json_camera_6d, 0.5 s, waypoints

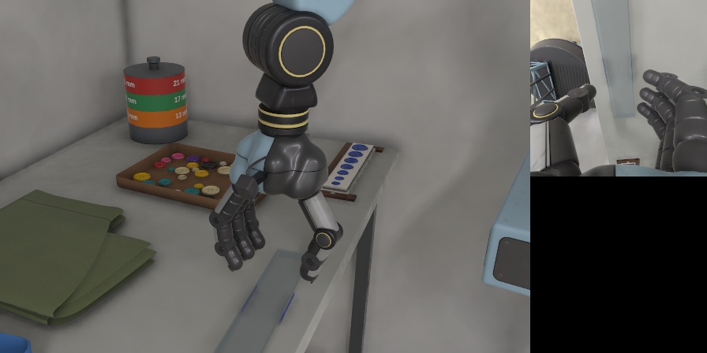R 15 103 756, -3 91 42, -87 -23 43, 69, tips 0 -48 176, 30 45 178, 0 44 178, -30 45 178. Base. Camera 479, 0 -91 -42
{"arm": {"position": [0.015, 0.103, 0.756], "rotation": [-0.484, 0.355, -0.800, -0.874, -0.231, 0.427], "gripper": 0.069, "thumb": [0.000, -0.048, 0.176], "index": [0.030, 0.045, 0.178], "middle": [0.000, 0.044, 0.178], "ring": [-0.030, 0.045, 0.178]}, "base": [0.000, 0.000, 0.000]}

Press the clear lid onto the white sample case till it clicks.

{"arm": {"position": [0.008, 0.118, 0.739], "rotation": [-0.338, 0.394, -0.855, -0.941, -0.155, 0.300], "gripper": 0.069, "thumb": [0.000, -0.048, 0.176], "index": [0.030, 0.045, 0.178], "middle": [0.000, 0.044, 0.178], "ring": [-0.030, 0.045, 0.178]}, "base": [0.000, 0.000, 0.000]}
